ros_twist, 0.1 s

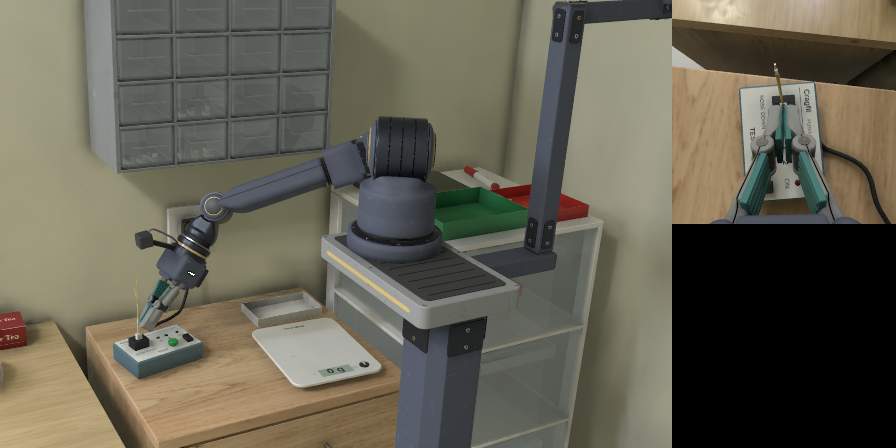R 506 230 82, -7 59 -80, 99 15 2, 0. Camera -846 653 780, 81 -47 -34, -49 -87 5

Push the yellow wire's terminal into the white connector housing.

twist: {linear: {x: -0.003, y: 0.011, z: -0.008}, angular: {x: 0.00, y: 0.00, z: 0.00}}
gripper: {position: 0.000}
